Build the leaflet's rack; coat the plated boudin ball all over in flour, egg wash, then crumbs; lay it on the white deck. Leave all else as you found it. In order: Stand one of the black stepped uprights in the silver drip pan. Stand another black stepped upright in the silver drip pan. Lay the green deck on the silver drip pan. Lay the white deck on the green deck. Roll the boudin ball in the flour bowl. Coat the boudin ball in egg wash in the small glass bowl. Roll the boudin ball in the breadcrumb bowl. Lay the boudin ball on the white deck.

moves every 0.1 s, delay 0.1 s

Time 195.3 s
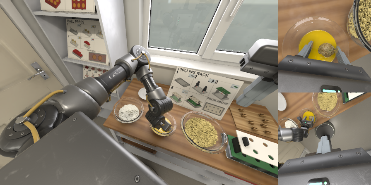C546 R561547290500600500582500443000e582466225 L541650325545586523560490420074e493553359 E534546

L502500498501520497500
L502500497501520498500
L502500497501521498500e465511510
L501500497501521497500
L501501497501520497500
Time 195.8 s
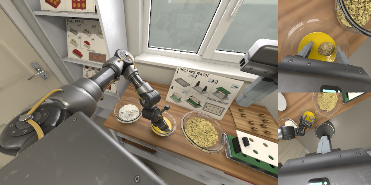C546 R561547290500600500582500443000e582466224 L542650324553584508529491405074e475560367 E534546

L500501497501520497500
L501500498501520497500
L500500498501520497500e483501503
L501500497501520497500
L500500497501521497500
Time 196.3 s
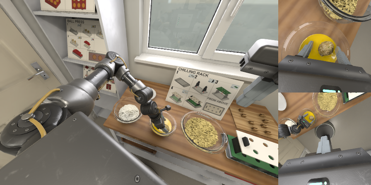C546 R561547290500600500582500443000e582466224 L543650323557581490494492401074e463563369 E534546

L500500497501521498500
L499501498501520498500
L500501497501520498500
L499501497501520498500
L500500497501520497500e505493500
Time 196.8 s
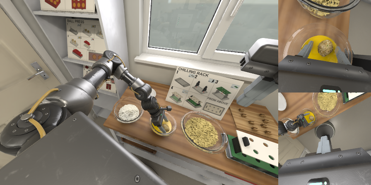C546 R561546290500600500582500443000e582466224 L543651321553579470456495410074e460562370 E534546

L499500498501520497500
L499500498501520498500
L498502498501518498500
L499504498501516498493
L500510499500511499500
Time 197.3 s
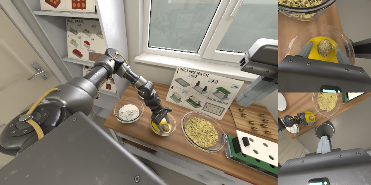C546 R561547290500600500582500443000e582466224 L542651320544578456430499428074e464559370 E534546

L500515499
L500513499500502500500
hold
hold
L500500500500499500477
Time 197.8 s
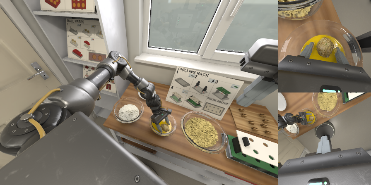C546 R561547290500600500582500443000e582466224 L542656320540578452423500436067e466562369 E534546

L500500500
L500500500500500500500
hold
hold
hold
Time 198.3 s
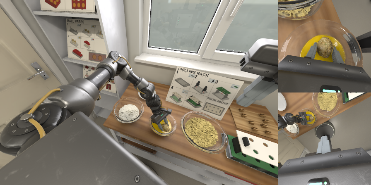C546 R561547290500600500582500443000e582466224 L542656320541578452423500436045e466562369 E534546

hold
hold
hold
hold
hold
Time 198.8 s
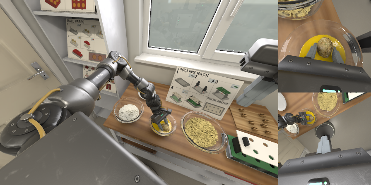C546 R561547290500600500582500443000e582466224 L542656320540578452423500436044e466562369 E534546

hold
hold
hold
hold
hold
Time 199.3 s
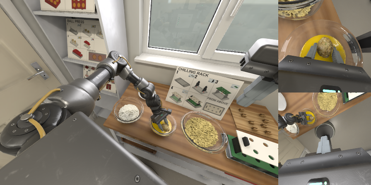C546 R561547290500600500582500443000e582466224 L542656320540578452423500436044e466562369 E534546

hold
hold
hold
hold
hold
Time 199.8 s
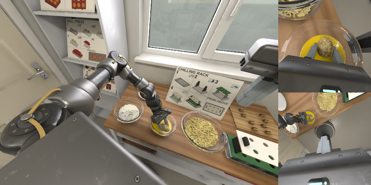C546 R561547290500600500582500443000e582466224 L542656320540578452423500436044e466562369 E534546

hold
L500500500500500500497
L500500500500500500509
hold
hold
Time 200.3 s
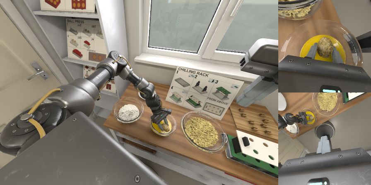C546 R561547290500600500582500443000e582466224 L542656320540578452423500436042e466562369 E534546

hold
hold
hold
hold
hold
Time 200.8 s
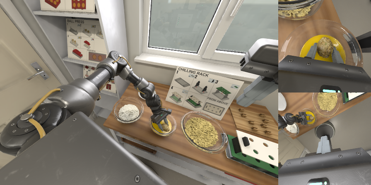C546 R561547290500600500582500443000e582466224 L542656320540578452423500436044e466562369 E534546

hold
hold
hold
hold
hold
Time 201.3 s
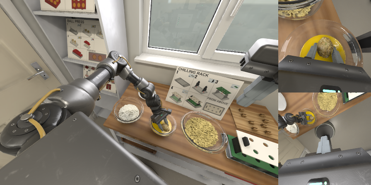C546 R561547290500600500582500443000e582466224 L542656320540578452423500436044e466562369 E534546

hold
hold
hold
hold
hold
